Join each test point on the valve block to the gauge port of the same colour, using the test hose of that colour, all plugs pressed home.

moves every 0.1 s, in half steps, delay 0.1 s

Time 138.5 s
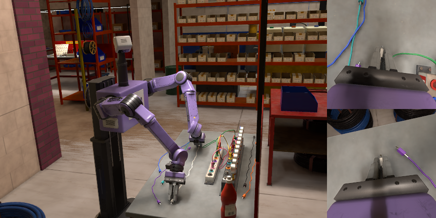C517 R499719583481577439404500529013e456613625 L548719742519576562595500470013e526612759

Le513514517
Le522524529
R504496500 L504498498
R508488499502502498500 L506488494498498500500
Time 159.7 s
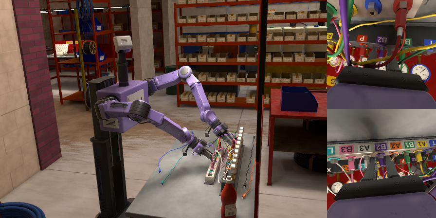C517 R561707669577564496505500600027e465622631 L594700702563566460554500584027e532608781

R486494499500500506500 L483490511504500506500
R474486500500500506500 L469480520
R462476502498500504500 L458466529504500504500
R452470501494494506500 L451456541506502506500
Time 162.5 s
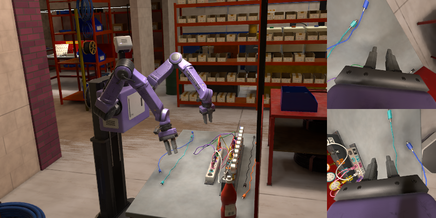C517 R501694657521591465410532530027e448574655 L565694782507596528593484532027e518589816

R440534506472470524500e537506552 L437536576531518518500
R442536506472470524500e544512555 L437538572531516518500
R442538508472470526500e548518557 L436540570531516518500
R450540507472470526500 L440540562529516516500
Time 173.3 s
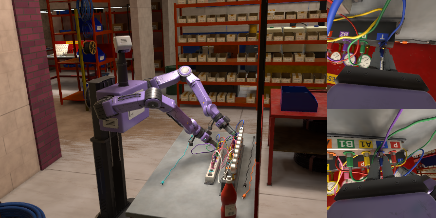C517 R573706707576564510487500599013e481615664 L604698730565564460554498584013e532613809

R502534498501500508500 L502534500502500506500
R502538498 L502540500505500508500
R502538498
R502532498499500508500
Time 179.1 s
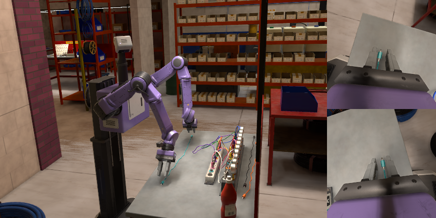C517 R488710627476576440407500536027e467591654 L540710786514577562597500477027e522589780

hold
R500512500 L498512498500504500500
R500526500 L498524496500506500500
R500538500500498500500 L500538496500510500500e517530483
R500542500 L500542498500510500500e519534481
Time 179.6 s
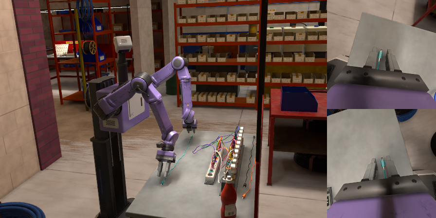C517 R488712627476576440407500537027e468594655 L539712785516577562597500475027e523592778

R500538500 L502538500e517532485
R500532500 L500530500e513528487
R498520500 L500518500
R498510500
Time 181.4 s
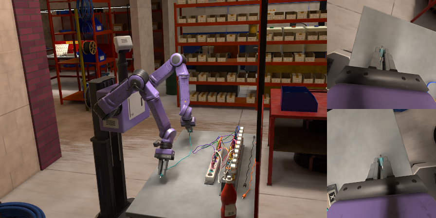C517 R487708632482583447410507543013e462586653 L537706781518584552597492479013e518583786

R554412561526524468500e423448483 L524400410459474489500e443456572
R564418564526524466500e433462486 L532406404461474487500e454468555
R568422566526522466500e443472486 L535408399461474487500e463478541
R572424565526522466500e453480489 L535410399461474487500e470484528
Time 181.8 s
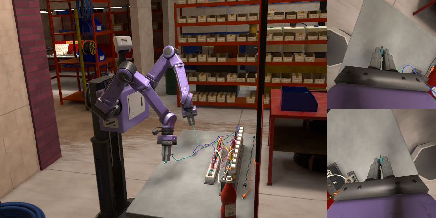C517 R496691643494593463420517558013e446575650 L541687766518593532598481499013e507573800

R572426565526520466500e459484489 L537412399459474485500e473486522
R568434558526520466500 L534422410459474485500
R559444550526520468500 L531434422461474485500
R545458539524518470500 L522450440465476486500
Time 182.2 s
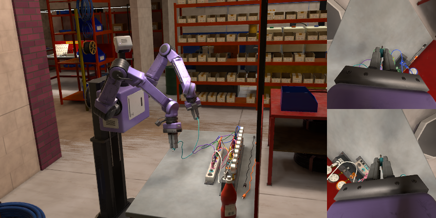C517 R508680654508597477432522569013e440573648 L547673750523596513595475518013e502571804

R534468530522514474500 L517462455471480490500
R519482517 L510478473482488493500
R509492507507504491500
R502498502
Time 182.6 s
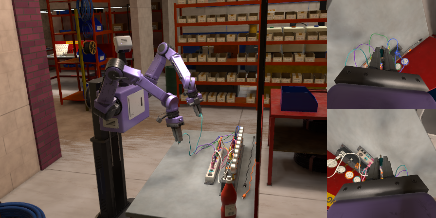C517 R513674658520597487440522577013e436573646 L549667743528596501591473532013e500570805

hold
hold
B500500499
B502500490
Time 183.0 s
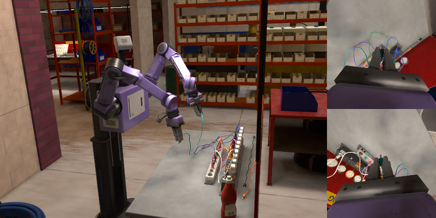C517 R513674658520597487441522577013e436572646 L549667742528596501591473532013e500570805

B506500474
R500500498 L500500498 B510500455
L502500494 B513499441
R500502494 B515499433
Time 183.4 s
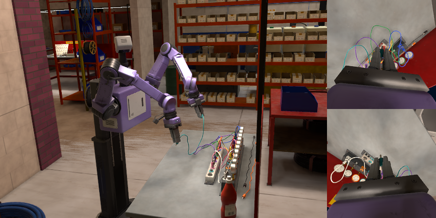C517 R507674648519597485449523583013e429572644 L552667727528596498594473523013e509570795

B516499432
L498500498 B514499438
B512499450
L498500502 B508500466
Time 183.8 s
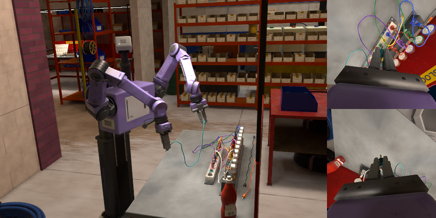C517 R494675632516597483463522590013e418573641 L552667703527596494596473507013e520570779

hold
R502498504 L500500506498500500500
hold
hold
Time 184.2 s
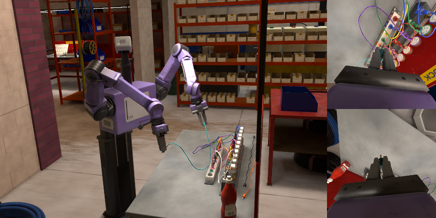C517 R491674629516597482467522592013e414573641 L551667698527596492596473503013e524570772

hold
hold
L500498500
hold
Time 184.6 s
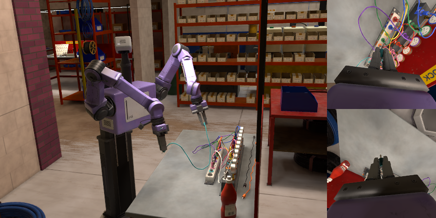C517 R491674629515597482467522592013e414573641 L551667698527596492596473503013e523570773

hold
L500500500
hold
hold
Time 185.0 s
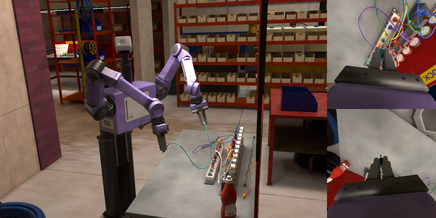C517 R491674629515597482467522592013e414573641 L551667698527596492596473503013e523570773

hold
hold
hold
hold
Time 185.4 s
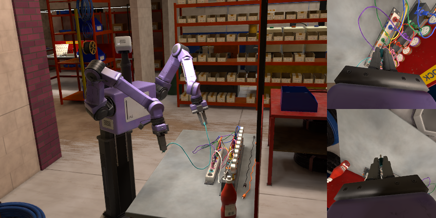C517 R491674629515597482467522592013e414573641 L551667698527596492596473503013e523570773

hold
hold
Le510506505
Le529520516
Le548534525
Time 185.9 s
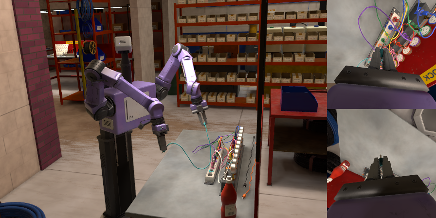C517 R491674629516597482467522592013e414572641 L551667698527596492596473503013e524570773

Le558546530
R510498499502502496500 L505500492496496496500e552542523
R526498496505504488500 L514498475487490491500e532528504
R551498491509508479500 L529496452481482485500e510508475
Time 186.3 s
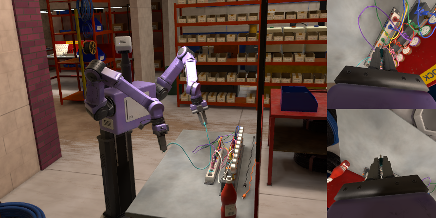C517 R493674629517597482468522592013e414573640 L552667697529595491596472506013e533577777

R573498485512510473500 L541494427473476480500e495494450
R599496479514510471500 L554494404468474478500e489490427
R617494476514512469500 L563494388467474480500e490496412
R631492479514512467500 L568492375463474482500e492504404
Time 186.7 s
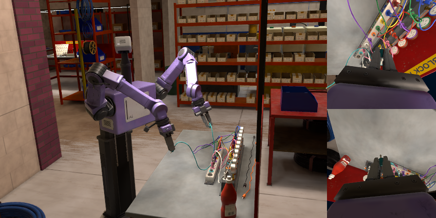C517 R507674626531594488477519595013e419577636 L560666683541589481590464524013e532577767

R637492483514512467500 L570490371461474485500
R640488493514512467500 L565490367459476485500
R639488505514512467500 L559488364459478487500
R632494523514512467500 L543488359457480489500
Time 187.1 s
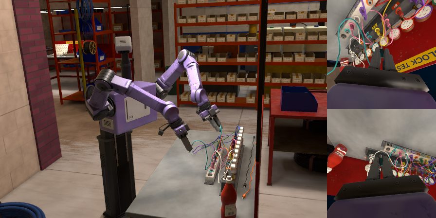C517 R527672624544589492486515598013e427583633 L570665665551581471583463542013e531578755

R625508544514512467500 L527490356455482491500
R602532561514512467500 L515514389454484495500
R577560571514510467500 L514552441452486497500e480524437
R550582567514512467500 L514586493454484505500e504528466
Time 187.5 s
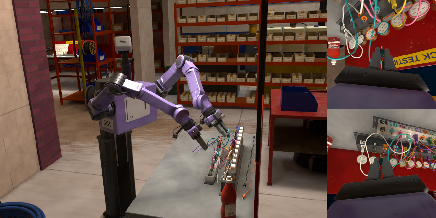C517 R546675631559581496495509599013e439589636 L575665643558570459576472559013e527583738

R532594556514512467500 L512604523461482515500e533540490
R518592537512510469500 L508602528467482520500
R509580519510508473500 L503592520473484522500
R502564506507506482500 L501574508481488515500
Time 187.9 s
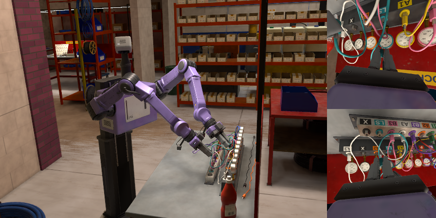C517 R552691640573568497503501600013e455593651 L577683646558564449570494572013e533591734

R500546500 L498554500
R498530500 L498534498
R498516500
L500506502
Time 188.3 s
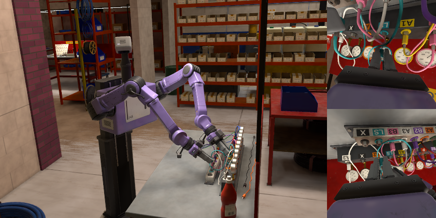C517 R552698640576565497504499600013e459596654 L577691646557564448567500574013e537597734

R500502500 L500502502
hold
hold
hold
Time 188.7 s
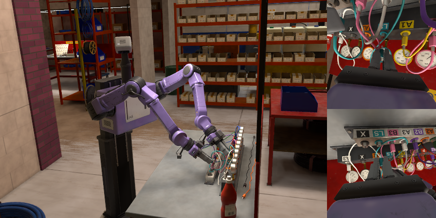C517 R552698640576565497504499600013e459597654 L577691646557564448568500574013e537597734

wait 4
R498502500 L493504492
R498502500502500500500 L487510485500500502500
L487522483
R500502500 L491528487
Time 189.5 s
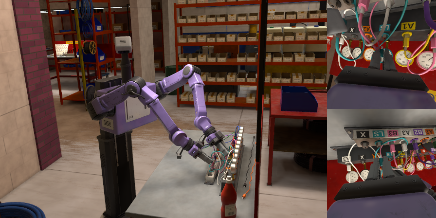C517 R552698640576565498504499600013e459597653 L576692644556564448567500574013e537598732

R500504500 L498530494
R500506502 L502524504
R500506502 L511514519
R500508500 L518506531
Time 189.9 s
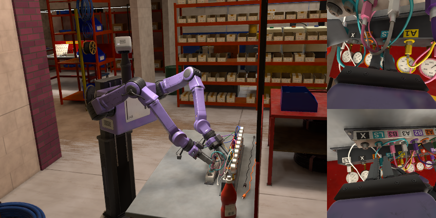C517 R552699640576565498504498600013e459597653 L576696644556564448567500574013e538601731

R500508500 L523502539
R500510500 L524502536
R500510500 L520508529
R500512500e501508492 L513510519
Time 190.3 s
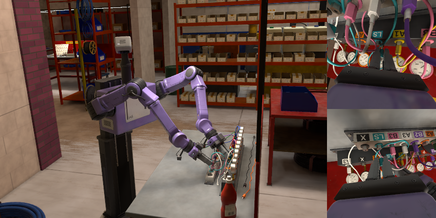C517 R552700640576565498504498600013e460598653 L579697650556564448568500574013e541601735

R500512500e501510488 L502504506
R500512500e499510486 L496492494
R498510500 L485488479
R498508500 L478490467
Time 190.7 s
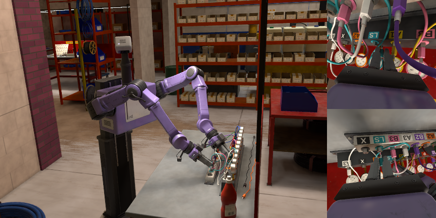C517 R552703640576565498504498600013e460600652 L580697651556564448567500574013e542601737

L480494469
R500504500 L487498479
hold
hold
